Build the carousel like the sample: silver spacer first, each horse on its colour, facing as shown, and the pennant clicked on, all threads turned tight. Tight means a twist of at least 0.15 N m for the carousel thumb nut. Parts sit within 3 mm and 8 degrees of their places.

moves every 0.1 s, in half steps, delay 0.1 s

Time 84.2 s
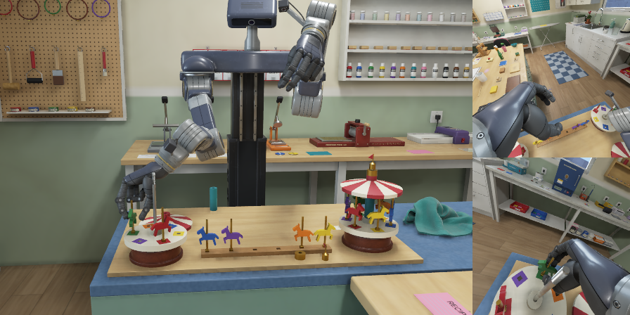C512 R438585494490595471401492507022t515528624i524565625m506565625r490540564l478540558e479557584 L530505504450587495491500600047t515484625i524422625m507422625r490459566l479461560e557522581

R500474504l501500501
R498464504500494500500
R499458508502488500500l500499501
R495446513502480502500
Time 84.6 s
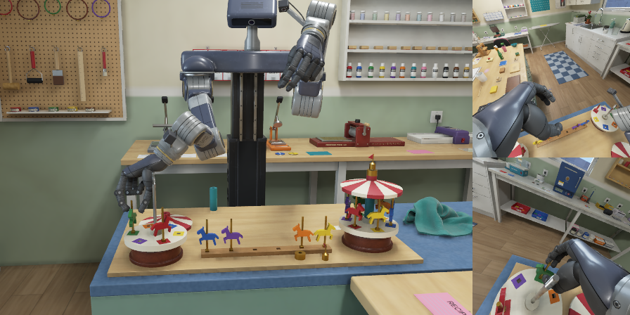C512 R438579494491595471400492504022t515528624i524565625m506565625r490540566l479540559e480556583 L530505504450587495491500600047t515484625i524422625m507422625r490459566l479461560e557522581

R493432515502474504500
R492422517504470504500
R494416517504468504500e503484492
R501426514504468504500
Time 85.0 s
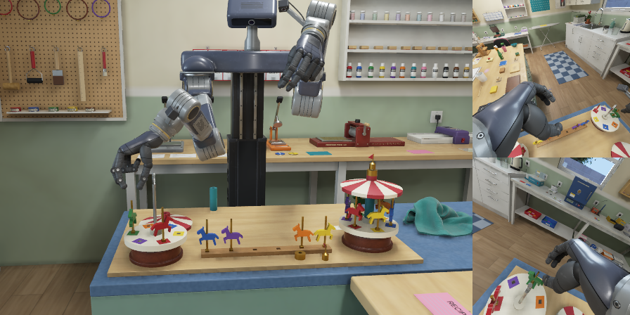C512 R437564497495596472402490484022t515528624i524565625m506565625r490540566l478539559e480557584 L530505504450587495491500600047t515484625i524422625m507422625r490459566l479461560e557522581

R515442511504468504500
R531460505502468504500
R546472500502468504500
R558482497504466504500
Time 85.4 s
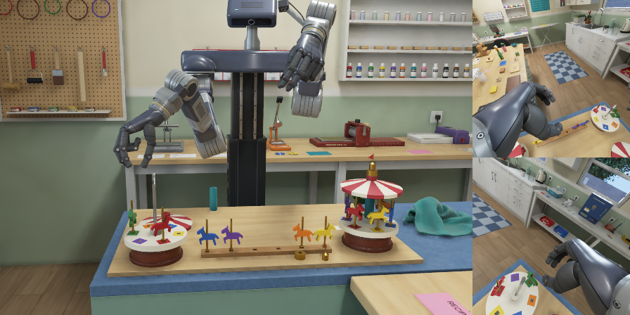C512 R441552498499597474409488460022t515528624i524565625m506565625r490540566l478539559e481554583 L530505504450587495491500600047t515484625i524422625m507422625r490459566l479461560e557522581

R566486496504466504500
R570488496504464504500
R570488496504464502500
R570486494504464502500
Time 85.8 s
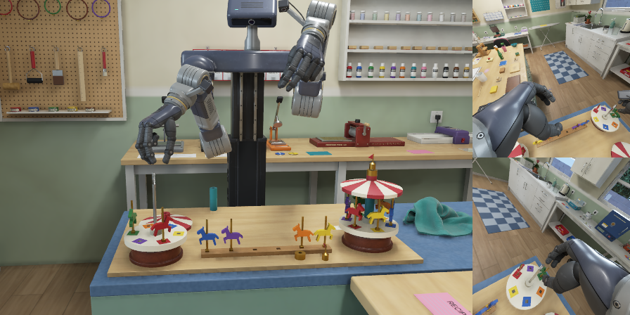C512 R456550497503597478424488437022t515528624i524565625m506565625r490540566l478539559e485554584 L530505504450587495491500600047t515484625i524422625m507422625r490459566l479461560e557522581

R570486494504464504500
R568488496504464504500
R566490496504464504500
R556496495502468502500
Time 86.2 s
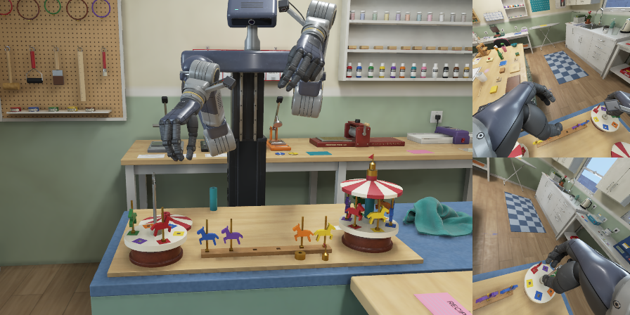C512 R471547495506598483444489418022t515528624i524565625m506565625r490540566l478539559e488553584 L530505504450587495491500600047t515484625i524422625m507422625r490459566l479461560e557522581

R546508496502470502500
R534530497504472502500
R526552498504472502500
R516572497502470502500
